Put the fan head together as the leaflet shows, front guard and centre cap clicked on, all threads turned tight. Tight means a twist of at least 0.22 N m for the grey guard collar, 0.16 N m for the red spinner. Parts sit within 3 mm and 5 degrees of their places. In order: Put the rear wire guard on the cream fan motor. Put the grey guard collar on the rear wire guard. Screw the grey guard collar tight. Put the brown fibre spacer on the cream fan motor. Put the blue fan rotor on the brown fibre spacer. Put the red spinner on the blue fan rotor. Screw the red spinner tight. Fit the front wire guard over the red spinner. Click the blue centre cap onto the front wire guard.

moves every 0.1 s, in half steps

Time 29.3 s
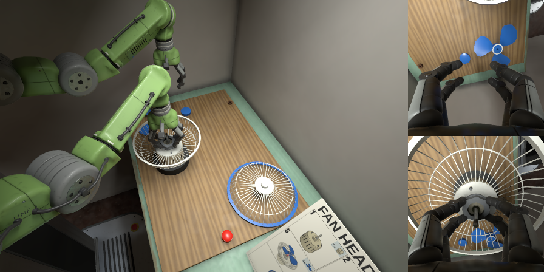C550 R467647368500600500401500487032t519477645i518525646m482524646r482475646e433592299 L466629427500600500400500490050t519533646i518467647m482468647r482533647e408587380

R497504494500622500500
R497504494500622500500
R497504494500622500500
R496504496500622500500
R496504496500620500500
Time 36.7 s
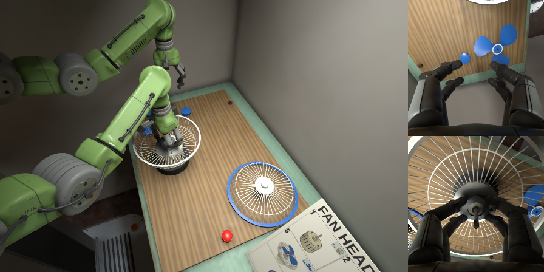C550 R467647368500600500441500581031t519477645i518524646m482524645r482476646e433595299 L466629427500600500400500490050t519533646i518467647m482468647r482533647e409587380

R500502497500612500500
R500502497500612500500
R500502497500612500500
R500502497500610500500
R500502497500606500500
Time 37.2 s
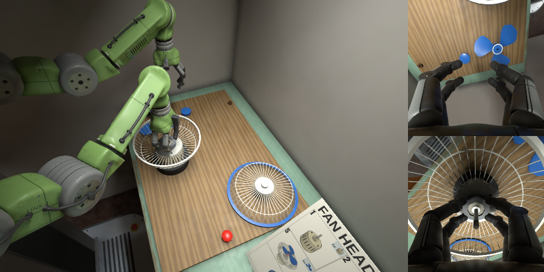C550 R467647368500600500535500594031t519477645i518524646m482524645r482476646e433598300 L466629427500600500400500490050t519533646i518467647m482468647r482533647e409587380

R500502497500590500500
R500500497500566500500t499523490i501466485m501467485r501533485
R500500497500536500500t500508498i500488497m500488497r500512497
R500498497t500499500i500500501m500500501r500499500
Rt500499500i500501500m500501500r500499500
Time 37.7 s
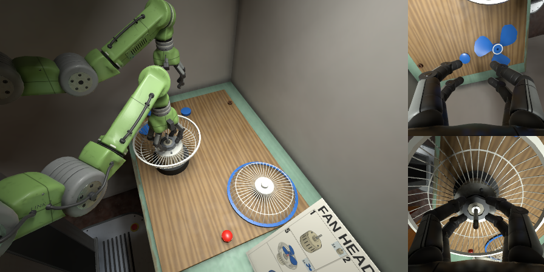C550 R467647368500600500575500566034t520475646i518525646m482525646r482474646e433599300 L466629427500600500400500490050t519533646i518467647m482468647r482533647e409587380

Rt500499500i500502500m500501500r500499500
Rt500499500m500502500r500499500
Rt500498500i500503500m500503500r500498500
hold
R499498496500496500500t500498500
R499498496500478500500r500499500
R499498499501456499500t499498500i500501500m500501500r500499500
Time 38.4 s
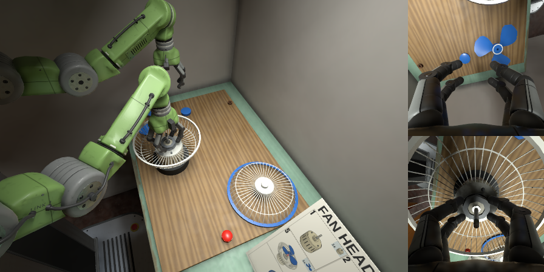C550 R468647368500600500571500570042t520471646i518529646m482529646r482471646e433599300 L466629427500600500400500490050t519533646i518467647m482468647r482533647e408587380

R499498499501426499500i500501500r500499500
R499498499500402500500r500499500
R500500497500392500500i500501500m500501500
R500500497500390500500
R499498496500390500500
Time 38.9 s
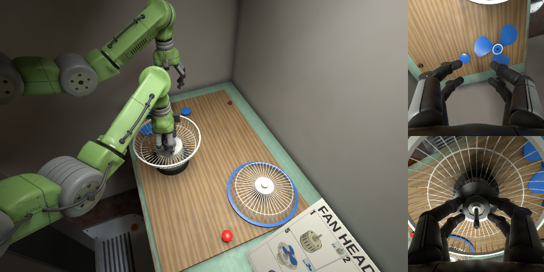C550 R468647368500600500498500600045t519470646i518530646m482530646r482470646e433597299 L466629427500600500400500490050t519533646i518467647m482468647r482533647e408587380

R497498497500388500500
R499498499500388500500
R499500499499390499500
R499498499501390499500r500499500
R497498497500390500500
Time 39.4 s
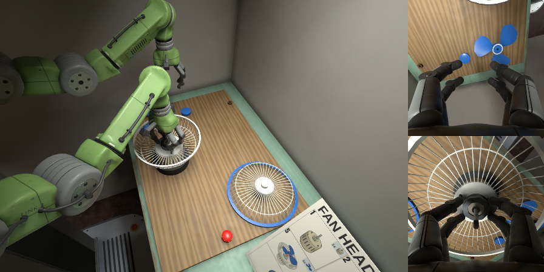C550 R467647368500600501411500545045t519470646i518531646m482531646r482469646e433595299 L466629427500600500400500490050t519533646i518467647m482468647r482533647e408587380

R500498497500388500500
R500498497500388500500
R500498497501388499500
R497498497501390499500
R497500497500390500500
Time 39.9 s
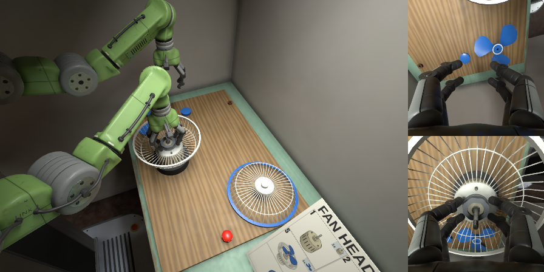C550 R467647368500600501413500451045t519470646i518531646m482531646r482469646e433593299 L466629427500600500400500490050t519533646i518467647m482468647r482533647e408587380

R499498499499390499500
R500498497499388499500
R500498497500390500500
R500500497500390500500
R499498499501390499500
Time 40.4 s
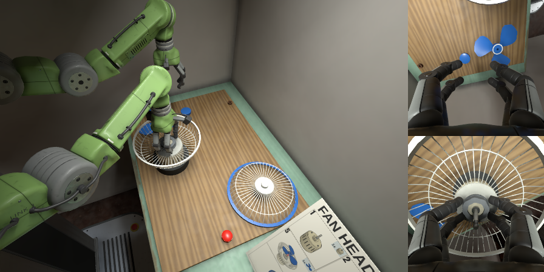C550 R468647368500600500492500400045t519470646i518531646m482531646r482469646e433589299 L466629427500600500400500490050t519533646i518467647m482468647r482533647e408587380

R497498497501388499500
R497498497500392500500t500502500i500498500m500498500r500502500
R499500496500412500500t500504500i500495500m500496500r500508500
R500498497500436500500m500496500r500506500
R500500497500464500500t500504500i500495500m500496500
